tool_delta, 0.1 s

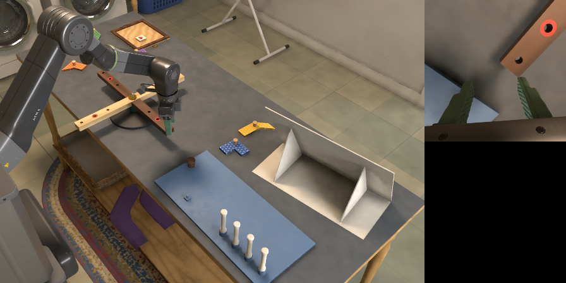R -143 1010 1139, 0 100 1, 9 -1 100, 54. Camera 1128, 0 69 72, 100 0 0

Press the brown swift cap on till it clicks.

R462460512500500500500
